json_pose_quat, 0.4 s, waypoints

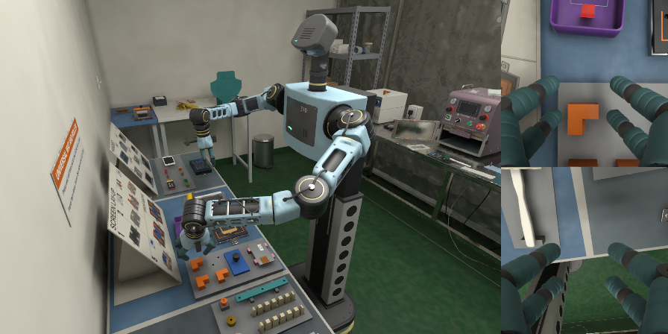R 395 -310 145, -9 2 -100, -15 -99 0, 42, tips 19 -29 131, 19 29 131, -19 29 131, -19 -29 131. L 578 139 65, -1 -43 -90, -100 2 0, 45, tips 19 31 131, 19 -30 131, -19 -30 131, -19 30 131. Base. Camera 685 845 708, -36 -82 -45, -92 40 -1
{"right": {"position": [0.395, -0.310, 0.145], "rotation": [0.004, -0.996, 0.075, 0.048], "gripper": 0.042, "thumb": [0.019, -0.029, 0.131], "index": [0.019, 0.029, 0.131], "middle": [-0.019, 0.029, 0.131], "ring": [-0.019, -0.029, 0.131]}, "left": {"position": [0.578, 0.139, 0.065], "rotation": [0.157, 0.685, -0.695, 0.152], "gripper": 0.045, "thumb": [0.019, 0.031, 0.131], "index": [0.019, -0.030, 0.131], "middle": [-0.019, -0.030, 0.131], "ring": [-0.019, 0.030, 0.131]}, "base": [0.000, 0.000, 0.000]}

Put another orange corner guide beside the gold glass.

{"right": {"thumb": [0.019, -0.030, 0.131], "middle": [-0.019, 0.030, 0.131], "ring": [-0.019, -0.030, 0.131]}, "left": {"position": [0.579, 0.141, 0.045], "rotation": [0.154, 0.685, -0.695, 0.152], "index": [0.019, -0.031, 0.131], "middle": [-0.019, -0.031, 0.131], "ring": [-0.019, 0.031, 0.131]}}
